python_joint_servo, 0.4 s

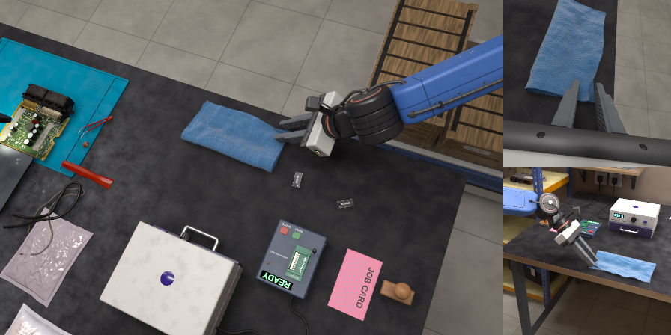R joints 141 29 75 -38 46 -121, -539 -575 806, -69 1 -72, 1 100 0, 26. Camera -346 -953 1694, -24 28 -93, 92 37 -13
arm.servo_j([2.459, 0.504, 1.311, -0.657, 0.805, -2.115])
arm.gripper.move(0.026)

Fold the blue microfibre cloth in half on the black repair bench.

arm.servo_j([2.460, 0.505, 1.317, -0.662, 0.799, -2.108])
arm.gripper.move(0.016)
